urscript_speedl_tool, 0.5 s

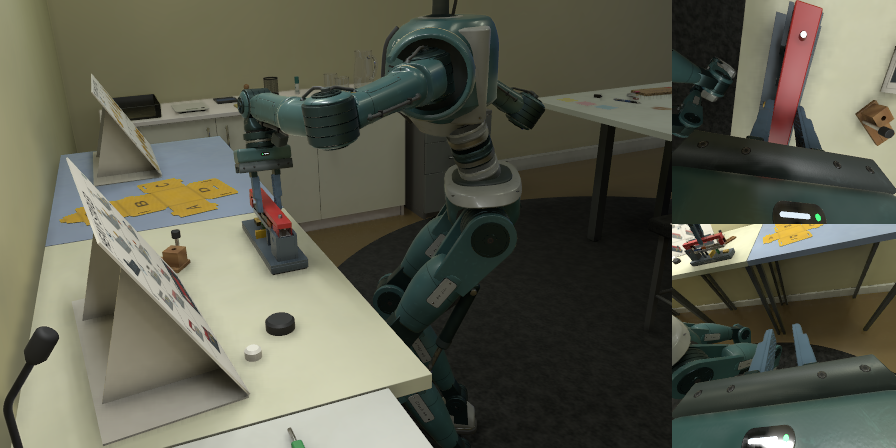R 242 399 1856, -76 47 -46, -52 0 86, 25. L -157 430 1194, 7 97 -25, -93 -3 -36, 28. Base. Camera 524, -1 37 93, 100 4 0

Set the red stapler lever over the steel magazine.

speedl(in_tool([0.000, 0.000, 0.000, 0.00, 0.00, 0.00]), a=5) # right
rq_move(197) # right
speedl(in_tool([0.001, 0.001, 0.018, 0.03, 0.00, 0.02]), a=5) # left
rq_move(211) # left
set_base([0.000, 0.000, 0.000])
